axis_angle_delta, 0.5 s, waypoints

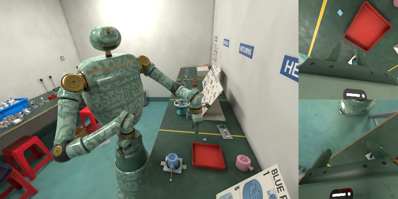R 321 -148 127, -1 0 -100, -9 100 0, 110. L 492 186 147, 0 0 -100, 75 -66 0, 46. Base. Camera 805 -407 669, -68 60 -42, 70 70 -13

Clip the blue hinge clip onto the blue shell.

left position: 1.4 9.5 -2.3; rotation: -0.01 0.00 -1.00 19.8; gripper: 3.6
base: 0.0 0.0 0.0
